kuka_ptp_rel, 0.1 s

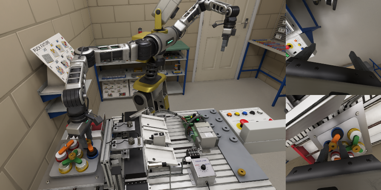R joints 85 127 -95 81 -85 81 -69, 66 -693 990, 0 0 -100, 37 -93 0, 32. L joints -32 134 43 108 -55 81 -137, 397 244 1162, 0 0 -100, 0 100 0, 110. Torso joints 474. Base. Camera 512 -958 1485, -46 71 -53, 85 52 -4

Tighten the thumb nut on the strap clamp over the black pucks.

R: PTP_REL {A1 -0.29, A2 0.03, A3 0.09, A4 0.05, A5 0.24, A6 -0.09, A7 -12.75}
L: PTP_REL {A1 0.02, A2 0.00, A3 0.02, A4 -0.06, A5 0.03, A6 0.06, A7 -0.04}
